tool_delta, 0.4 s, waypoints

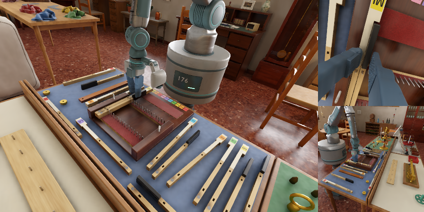R -61 413 627, 2 100 -2, 75 -3 -66, 18. Base. Camera 1196, 6 60 80, 100 -10 0

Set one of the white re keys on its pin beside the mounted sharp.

R491532482500500501500 B500500500
